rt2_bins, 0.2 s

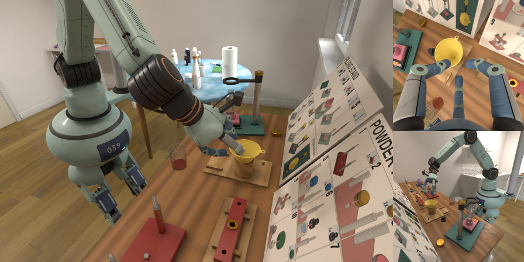R 577 -2 143, 32 55 -77, 22 -84 -50, 34, tips 0 -26 147, 22 12 146, -21 13 147. Base. Camera 766 -400 463, -50 69 -53, 83 56 -6

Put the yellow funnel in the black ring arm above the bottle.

0 129 123 125 129 126 131 193 128 128 128 128 128 128 128 128 128 128 128 128
